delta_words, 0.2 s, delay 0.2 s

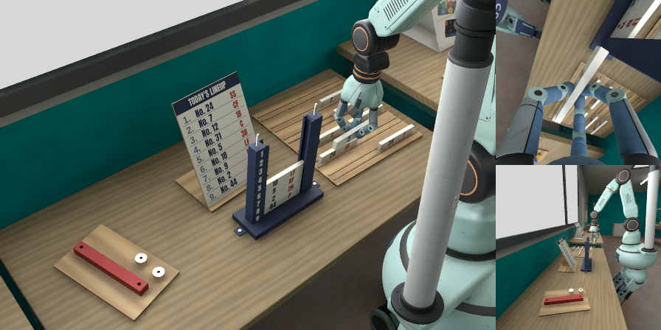R 279 831 1005, 0 100 0, -63 0 78, 8, tips 0 -16 147, 8 6 144, -7 6 144. Base. Camera 1036, 2 69 72, 100 -3 0

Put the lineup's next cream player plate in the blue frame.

R left 58 up 68 near 38 tipnear 1 ccw 1 close 8t500517491i500490498m500489497 B500500500
